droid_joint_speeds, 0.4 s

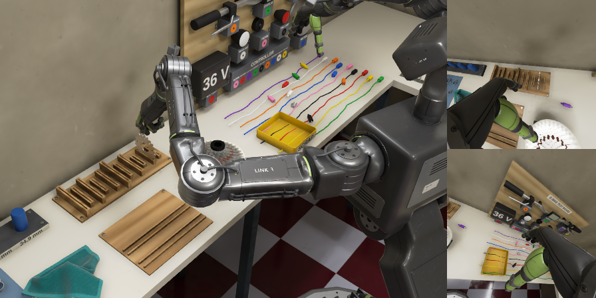R joints 130 14 -84 92 -87 96 -101, 426 25 388, 0 0 -100, 100 0 0, 96, tips 15 -12 123, 21 106 124, 4 106 125, -13 107 122, -28 104 102. L joints 91 73 -71 95 79 -94 80, 484 425 211, 0 -43 -90, -55 -75 36, 96, tips 15 12 123, 23 -106 124, 6 -106 125, -10 -40 66, -21 -39 60. Torso joints 372. Base. Camera -537 953 1067, 63 -45 -63, -54 -84 5

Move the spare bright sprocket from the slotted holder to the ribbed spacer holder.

[0.00, 0.00, 0.00, 0.00, 0.00, 0.00, 0.00, 0.00, 0.000, 0.000, 0.000, 0.000, 0.000, 0.000, 0.000, 0.000, 0.000, 0.000, 0.000, 0.000, 0.000, 0.000, 0.000, 0.51, -0.45, -0.78, -0.17, -0.40, -0.05, 0.76, 0.00, 0.000, 0.000, 0.000, 0.000, 0.000, 0.000, 0.000, 0.000, 0.000, 0.000, 0.000, 0.000, 0.000, 0.000, 0.000, 0.000, 0.000, 0.000, 0.000]
